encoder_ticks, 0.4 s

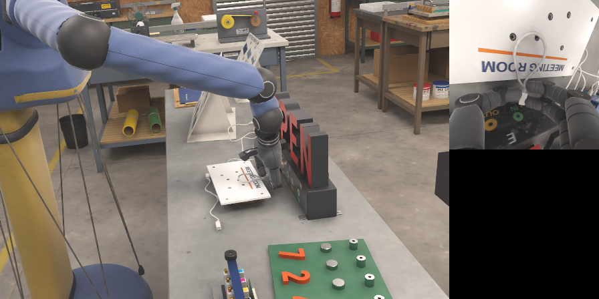R joints 79 68 -101 83 -56 25 11, 741 -537 38, 7 49 -87, -14 87 48, 5, tips 0 -15 159, 15 12 159, -15 12 161. Torso joints 852. Base. Camera 497 -1860 673, 8 93 -37, 99 -12 -8
2944,2822,902,2997,1415,2329,2171,5,0,-15,159,15,12,159,-15,12,161,852,0,0,2048

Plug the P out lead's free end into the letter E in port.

2940,2821,904,2991,1419,2335,2175,0,0,0,150,15,1,154,-15,-3,153,852,0,0,2048
